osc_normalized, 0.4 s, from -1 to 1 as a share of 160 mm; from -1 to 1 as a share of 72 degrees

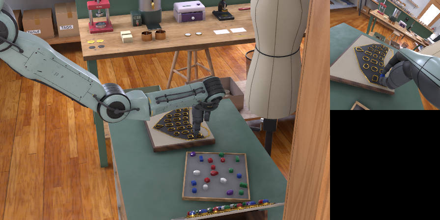R 714 116 59, -11 6 -99, 39 92 1, 3, tips 20 40 149, 22 70 150, 8 53 85, -13 49 75. Camera 53 -1232 993, 32 81 -49, 92 -39 -3

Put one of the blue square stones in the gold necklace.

[0.032, 0.142, 0.018, -0.001, 0.001, 0.079, 1.00, 0.000, 0.000, 0.000, 0.000, 0.000, 0.000, 0.000, 0.000, 0.000, 0.000, 0.000, 0.000]
